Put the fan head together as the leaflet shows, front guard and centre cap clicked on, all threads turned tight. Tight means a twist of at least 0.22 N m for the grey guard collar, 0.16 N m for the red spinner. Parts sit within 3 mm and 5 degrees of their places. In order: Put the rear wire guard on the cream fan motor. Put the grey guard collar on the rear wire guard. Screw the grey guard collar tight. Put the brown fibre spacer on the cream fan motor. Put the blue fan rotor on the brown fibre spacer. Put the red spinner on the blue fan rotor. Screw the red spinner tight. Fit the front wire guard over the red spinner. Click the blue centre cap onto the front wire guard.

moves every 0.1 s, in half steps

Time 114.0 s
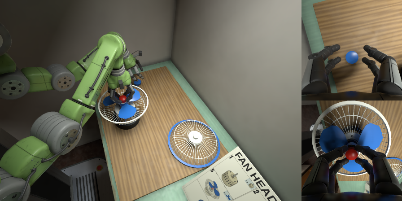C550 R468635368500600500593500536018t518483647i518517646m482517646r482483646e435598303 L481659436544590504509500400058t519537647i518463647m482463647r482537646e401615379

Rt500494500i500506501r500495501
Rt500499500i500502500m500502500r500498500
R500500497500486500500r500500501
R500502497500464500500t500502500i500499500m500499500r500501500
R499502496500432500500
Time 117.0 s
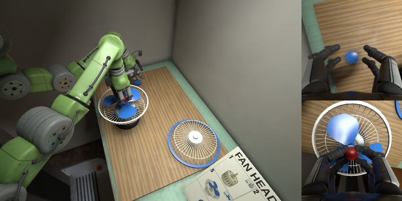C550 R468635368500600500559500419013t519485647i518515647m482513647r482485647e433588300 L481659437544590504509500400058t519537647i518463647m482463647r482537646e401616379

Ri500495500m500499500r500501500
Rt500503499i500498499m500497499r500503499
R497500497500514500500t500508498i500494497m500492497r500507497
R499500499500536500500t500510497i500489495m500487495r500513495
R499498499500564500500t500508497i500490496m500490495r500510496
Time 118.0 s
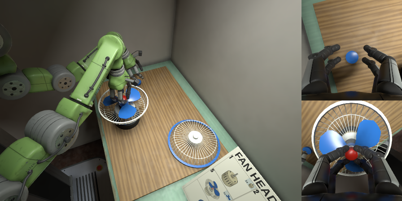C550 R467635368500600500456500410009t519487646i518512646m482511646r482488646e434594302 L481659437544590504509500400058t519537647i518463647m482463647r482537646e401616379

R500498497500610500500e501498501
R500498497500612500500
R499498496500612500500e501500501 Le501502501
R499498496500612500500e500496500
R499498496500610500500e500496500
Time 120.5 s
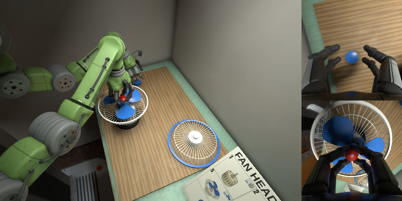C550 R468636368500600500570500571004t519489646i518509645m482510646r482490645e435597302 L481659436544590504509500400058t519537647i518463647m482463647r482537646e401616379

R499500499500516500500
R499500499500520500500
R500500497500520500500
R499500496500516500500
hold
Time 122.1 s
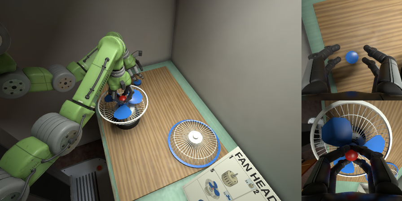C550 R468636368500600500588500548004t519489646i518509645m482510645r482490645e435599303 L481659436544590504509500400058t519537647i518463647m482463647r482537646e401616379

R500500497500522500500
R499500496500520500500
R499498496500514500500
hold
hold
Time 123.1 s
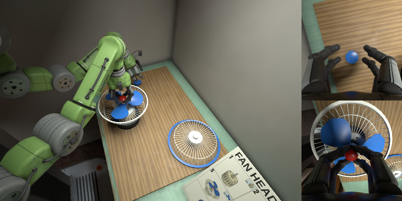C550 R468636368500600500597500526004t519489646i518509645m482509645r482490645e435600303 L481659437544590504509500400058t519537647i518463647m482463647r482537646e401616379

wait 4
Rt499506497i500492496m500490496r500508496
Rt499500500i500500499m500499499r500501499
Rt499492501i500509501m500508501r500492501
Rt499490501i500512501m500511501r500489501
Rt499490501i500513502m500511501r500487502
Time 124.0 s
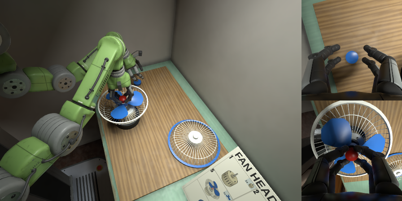C550 R467636368500600500597500524016t519483646i518515646m482514646r482485646e435600303 L481659436544590504509500400058t519537647i518463647m482463647r482537646e401616379

R500500497500502500500i500510501m500510501r500490501
Rt500499500i500503500m500504500r500497500
Ri500499500m500501500
R500486497m500498500r500502500
R500464497500496500500
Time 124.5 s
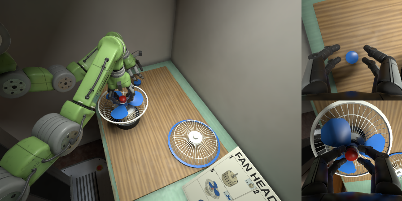C550 R468636368500600500597500523028t518478647i518522646m482523647r482478646e435599303 L481659437544590504509500400058t519537647i518463647m482463647r482537646e401616379

R502454496501478499500t500497500i500503500m500503500r500497500
R507464493503448500500
R513480491503422503500t500497500
R517490489503406503500
R519494491503400503500i500501500
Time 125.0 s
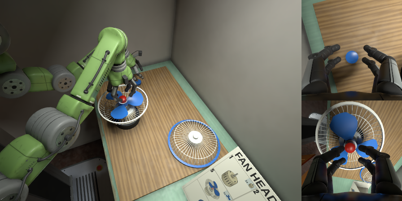C550 R470628367498600502575500566033t518475647i518524647m482525647r482475646e436591302 L481659436544590504509500400058t519537647i518463647m482463647r482537646e401616379

R520498489503398503500
R519498491503396503500
R517500489501396504500
R517498489500396506500
R519498491500394506500e518476513
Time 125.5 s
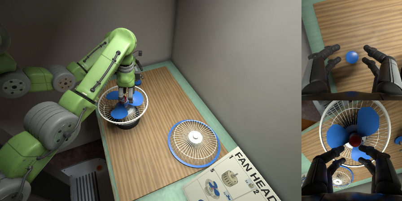C550 R475628365493600499493500600034t518475647i518525647m482525647r482475646e439584302 L481659436544590504509500400058t519537647i518463647m482463647r482537646e401616379

R520498489498396504500e516484515 Le501502501
R520500489498396504500e515488516 Le501504501
R520500489496396504500
R522500488494396505500e513490520
R522498488493396504500e512498519
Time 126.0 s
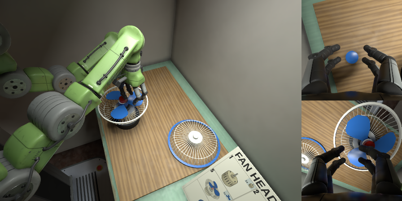C550 R481628362493599490416500554034t518475647i518525647m482525647r482475646e443580305 L481659437544590504509500400058t519537647i518463647m482463647r482537646e401617379

R524502488491398503500e508500517
R527500488490398501500e502496514
R527504485487398498500e498504510
R529504484485400495500e493514504 Le501486499
R532506481485400492500
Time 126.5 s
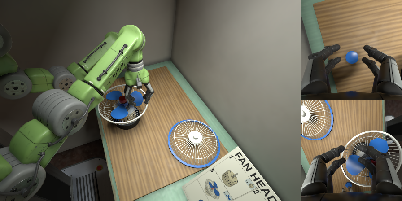C550 R488629359507597479405500468034t518475647i518525647m482525647r482475646e443581308 L481659437544590504509500400058t519537647i518463647m482463647r482537646e401617379

R538508479483404488500e482524484
R545512475481406482500e478536477 Le501504501
R559514470477416472500
R576522464475428458500
R591530457474440445500
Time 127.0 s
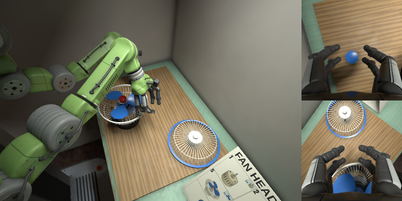C550 R501632354537590479450500414034t518475647i518525647m482525647r482475646e437590301 L481659436544590504509500400058t519537647i518463647m482463647r482537646e401616379

R599534451478450438500
R602536448484454433500
R604536450488456432500
R602536448495456430500
R604536447501456431500
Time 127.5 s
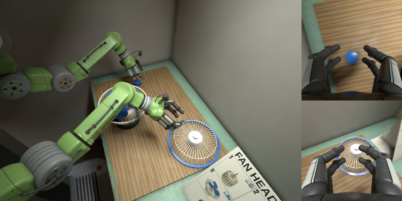C550 R531640341587548495495500400034t518475647i518525647m482525647r482475646e430610283 L481659436544590504509500400058t519537647i518463647m482463647r482537646e401616379

R592534452505458438500
R578530460508464446500
R551522472507474463500
R522514485
R504502496503496494500
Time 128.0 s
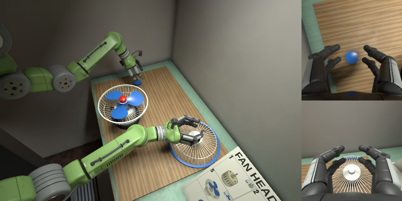C550 R548646334597513520521500402034t518475647i518525647m482525647r482475646e428623274 L481659436544590504509500400058t519537647i518463647m482463647r482537646e401616379

R499498499
hold
hold
R500518497
R501536499
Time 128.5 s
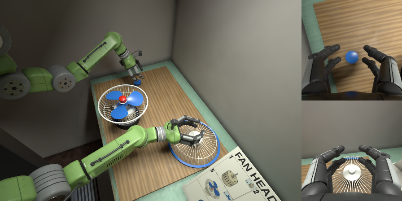C550 R548646334597512521521500402034t518475647i518525647m482525647r482475646e428624274 L481659436544590504509500400058t519537647i518463647m482463647r482537646e401616379

R501544499
R501538499
R499532499
R499524499
R499520499
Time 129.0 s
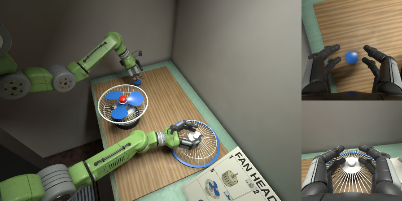C550 R549656334597512521521500402034t518475647i518525647m482525647r482475646e429628275 L481659436544590504509500400058t519537647i518463647m482463647r482537646e401616379

R499518499
hold
hold
R497504497
Rt500505500i500495500m500495500r500505500
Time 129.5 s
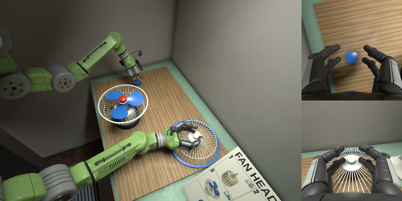C550 R549658334597512521521500402034t518475647i518525647m482526647r482475646e430628276 L481659436544590504509500400058t519537647i518463647m482463647r482537646e401616379

Rr500509500
Rt500505500i500495500m500495500r500504500
Rt500505500i500495500m500494500r500505500
Rt500505500i500495500m500494500r500506500
Rm500493499
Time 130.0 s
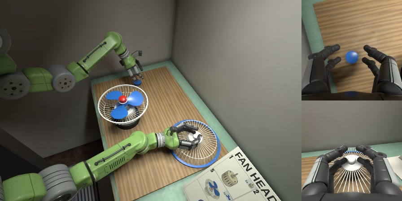C550 R549658334597512521521500402017t518484647i518517647m482522648r482480647e430628276 L481659436544590504509500400058t519537647i518463647m482463647r482537646e401616379

Rt500502499i500496499m500494498r500505498
Rt500507497i500490496m500487495r500512495
R500502497t500499500i500499500m500494499r500504499
R499496496t500498501i500502501r500504500
R497488497m500495500r500505500
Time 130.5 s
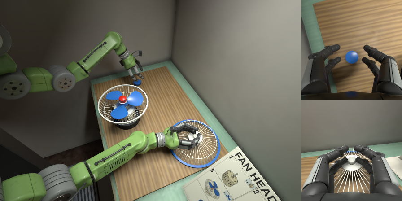C550 R549658334597512521521500402011t518486646i518513646m482518647r482481647e430628276 L481659436544590504509500400058t519537647i518463647m482463647r482537646e401616379

R499482499
R499474499r500506498
R497468497m500494499r500507498
R499468499
Rm500493498r500507497
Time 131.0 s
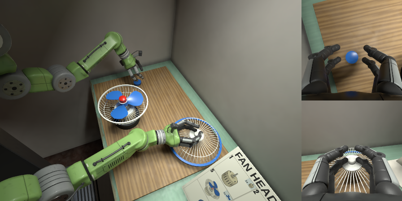C550 R549652334597512521521500402014t518485646i518515646m482518648r482482648e429626275 L481659436544590504509500400058t519537647i518463647m482463647r482537646e401616379

Rm500492497r500508497
hold
Rm500491497r500508497
Rr500509497
Rm500491497
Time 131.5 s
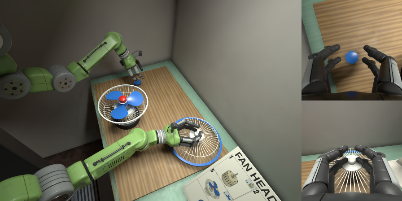C550 R549652334597512521521500402014t518485646i518515646m482518648r482482647e429626275 L481659436544590504509500400058t519537647i518463647m482463647r482537646e401616379

Rr500510497
Rm500490496 L496486501
L491466508
Rm500489496r500511496 L487440518
L481418523
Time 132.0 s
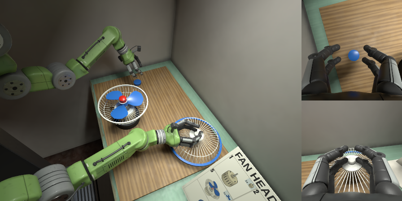C550 R549652334597512521521500402014t518485646i518515646m482517647r482482647e429626275 L479651439544590504509500400058t519537647i518463647m482463647r482537646e401614380

Rm500489496r500512496 L478404529
L478402529
Rm500488496 L479414525
Rr500513496 L482430519
L487452512
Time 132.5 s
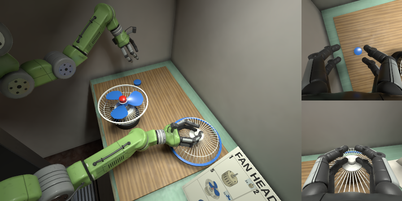C550 R549652334597512521521500402014t518485646i518515646m482517647r482482647e429626275 L474630446544590504509500400058t519537647i518463647m482463647r482537646e403604386

Rm500487495r500514495 L494478505
hold
hold
Rm500486495r500515495
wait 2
Rr500516494 L499496496
Rm500485494
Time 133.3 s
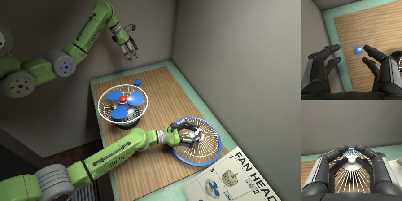C550 R549652334597512521521500402014t518485646i518515646m482517647r482483647e429626275 L474629446544590504509500400058t519537647i518463647m482463647r482537646e403602387

L499498496
hold
Rm500484494r500517493
R497494497
R489472502
R477446508m500483494r500517493
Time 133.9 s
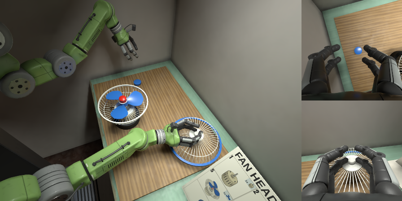C550 R548650334597512521521500402014t518485646i518515646m482517647r482483647e428625275 L474629446544590504509500400058t519537647i518463647m482463647r482537646e403602387

R463420513r500518493
R451406515
R441400522
R434404526m500482493
R424414530r500519492
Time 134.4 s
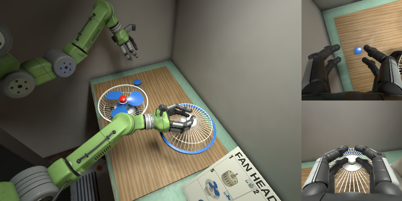C550 R537631339597512521521500402014t518485646i518515646m482517647r482483647e421618271 L474629446544590504509500400058t519537647i518463647m482463647r482537646e403602387

R415426532m500481493
R407438535
R400450539
R395464540m500480492
R392476543r500520492
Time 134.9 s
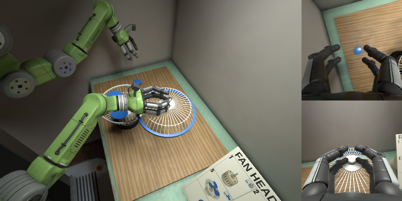C550 R512614349597513521521500402015t518485646i518515646m482517647r482483647e417614267 L474629446544590504509500400058t519537647i518463647m482463647r482537646e403602387

R392488543
R390494543
R390498543
R390498543m500479491
R394498542r500521491
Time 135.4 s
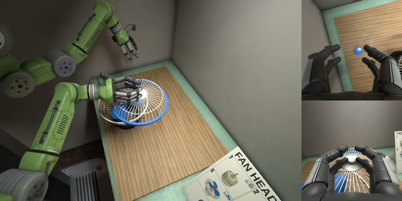C550 R484612360597512521521500402015t518485646i518515646m482517647r482483647e416613271 L474629446544590504509500400058t519537647i518463647m482463647r482537646e403602387

R400498539
R422506531m500478491
R447516519
R474534508r500522491
R490546501
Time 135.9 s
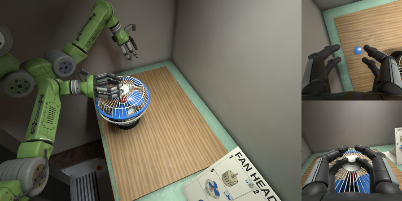C550 R467615368597512521521500402015t518485646i518515646m482517647r482483647e414613278 L474629446544590504509500400058t519537647i518463647m482463647r482537646e403602387

R496544498m500477490e500520500 Le500498500
R497530497
R499520499
R499514499r500523490
R499508499m500476490
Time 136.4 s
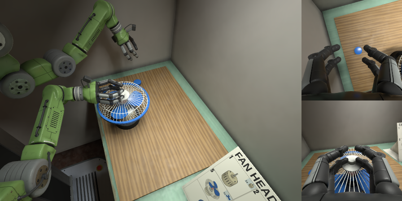C550 R467624368597512521521500402015t518485646i518515646m482517647r482483647e414616278 L474629446544590504509500400058t519537647i518463647m482463647r482537646e403602387

hold
Rr500523490
hold
R501502499m500475489
R501506499r500524490
R500512497
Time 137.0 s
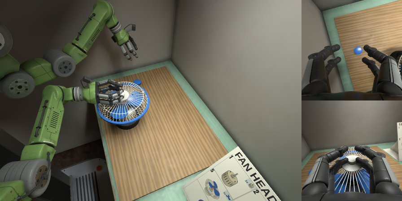C550 R466624368597512521521500402015t518485646i518515646m482517647r482483647e414616278 L474629446544590504509500400058t519537647i518463647m482463647r482537646e403602387

R500516497
R502520496m500474489
R502524496
R502528496
R503532497m500474488r500524489
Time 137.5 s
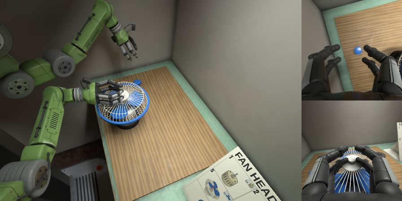C550 R466625368597511521521501402015t518485646i518515646m482517647r482484647e414617278 L474628446544590504509500400058t519537647i518463647m482463647r482537646e403602387

R503534497m500473488
R503536497r500524489
R503534497
R503526497m500472487
R503516497
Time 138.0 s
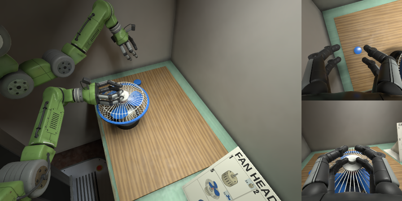C550 R466625368597510521521501402015t518485646i518515646m482518647r482484647e414617279 L474628445544590504509500400058t519537647i518463647m482463647r482537646e403602387

R503506497
R503498497m500471487
R502498496r500525489
hold
hold
R501496499m500471486
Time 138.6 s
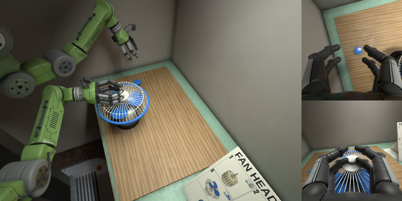C550 R466625368597512521521500402015t518485646i518515646m482517647r482483647e414617278 L474629446544590504509500400058t519537647i518463647m482463647r482537646e403602387

R501492499
R501488499m500470486
R500486497
R500486497r500526488
hold
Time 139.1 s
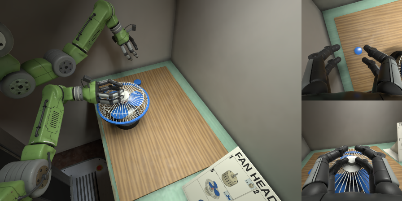C550 R467624368597513521521500402015t518485646i518515646m482516647r482483647e414616278 L474629446544590504509500400058t519537647i518463647m482463647r482537646e403602387

Rm500481490
Rm500504502r500498501
Rm500510504r500492503
Rm500512504r500491503
R499500499t500495500i500505500m500515503r500486503
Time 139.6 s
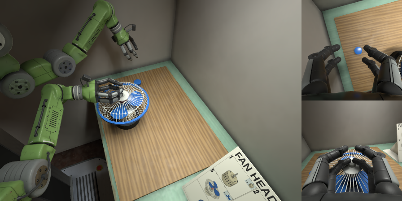C550 R467622368597512521521500402015t518485646i518515646m482510645r482489645e414616278 L474629446544590504509500400058t519537647i518463647m482463647r482537646e403602387

R497496497t500492500i500508500m500517502r500484502
R499494496m500515501
Rt500497500m500505500r500496500 Le500492500
R500498497m500499499r500501499e500496500 Le496484496
R499498499e500504500 L506508497e497484494
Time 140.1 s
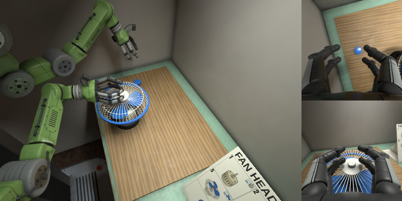C550 R467622368597512521521500402030t518477646i518523646m482526647r482475647e414615278 L474628446544590504509500400058t519537647i518463647m482463647r482537646e403600387

Rm500497500r500502500e500506500 L521532499e506498497
R500490497 L537560498
R502474496 L544584492
R503464489500498503500t500494500i500506500m500505500r500494500 L536594480
R509468475500496506500t500490500i500510500m500510500r500490500 L515590464
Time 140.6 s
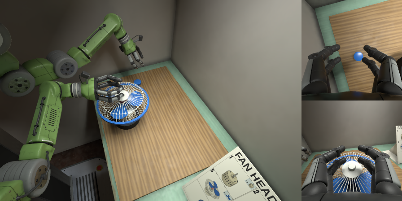C550 R467618368597512521521500402030t518477646i518523646m482523647r482477647e414615277 L482642445543590503508499400058t519537647i518463647m482463647r482537646e405604386

R519482453498494510500 L497576456
R532492426495492515500 L486562453
R544500407494488522500 L487540463
R552506394492486527500e494498385 L494520479e489508485
R555514389492486527500 Le497506497
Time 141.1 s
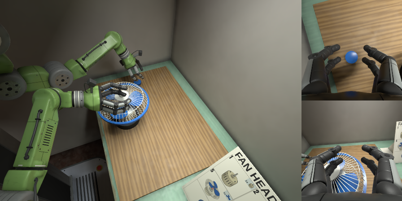C550 R476617349591530529531500405050t518467647i518533646m482533647r482467647e415613255 L481659436544590504509500400058t519537647i518463647m482463647r482537646e401611378

R555524389489486527500
R553532393489486527500 L499498501
R547540401489486527500
R538542415489488524500
R531534436492490518500
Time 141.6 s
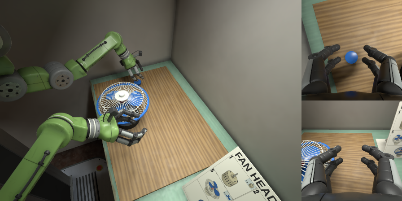C550 R489626323577552536543500410050t518467647i518533646m482533647r482467647e398612239 L481659436544590504509500400058t519537647i518463647m482463647r482537646e401611378

R521524458495492513500
R509512481
R502502493
hold
hold
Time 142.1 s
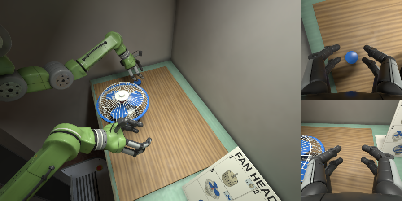C550 R491629318573557538546500411050t518467647i518533646m482533647r482467647e392612242 L481659436544590504509500400058t519537647i518463647m482463647r482537646e401611378

L496522498
L496546498
L494552497
L499540499
R499500499 L499532499
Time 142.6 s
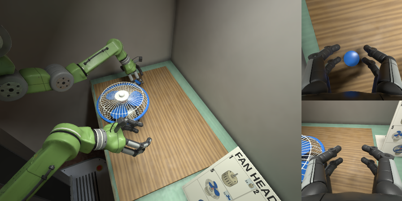C550 R491629318573557538546500411050t518467647i518533646m482533647r482467647e392612242 L481669436543590504509500400058t519537647i518463647m482463647r482537646e400614378

L499526499
L497514497
hold
hold
Lt500497500i500503500m500503500r500497500
Lt500495500i500505500m500505500r500495500
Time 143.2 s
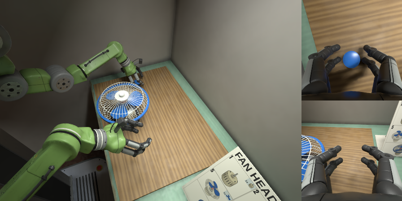C550 R491629318573557538546500411050t518467647i518533646m482533647r482467647e392612242 L481671436544590504509500400057t519536647i518464647m482463646r482537646e400615378

Lt500495500i500505500
Lt500495500i500505500m500505500
Lt500495500i500505500m500505500r500495500
Lm500505500r500495500
Li500503500m500505500
Lm500505500r500495500
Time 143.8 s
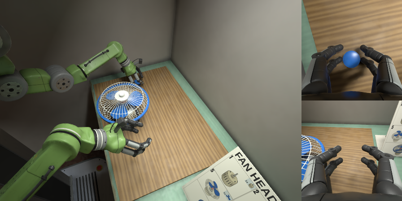C550 R491629318573557538546500411050t518467647i518533646m482533647r482467647e392612242 L481671436544590504509500400040t519528647i518472647m482468647r482532647e400615378

Lt500499500i500502500m500502500r500499500
L499496499t500495499i500507498m500507499r500493499
L499488499t500491497i500513496m500513497r500488497
L500474500t500501500i500499500m500504500r500497500
L499462499r500497500
L499456499i500492502m500504500
